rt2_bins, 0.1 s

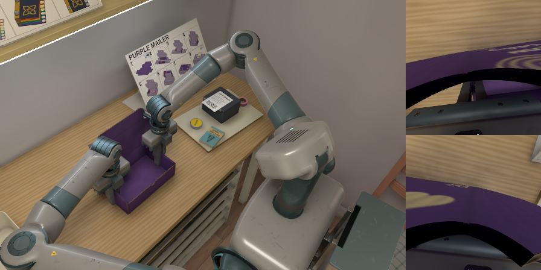R 550 -161 31, 0 0 -100, -8 -100 0, 10. L 566 58 15, 0 -2 -100, -8 -100 2, 9. Base. Camera 10 508 1097, 33 -60 -73, -81 -57 10

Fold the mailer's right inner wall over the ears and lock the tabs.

0 128 128 128 128 128 128 242 128 128 128 128 128 128 247 128 128 128
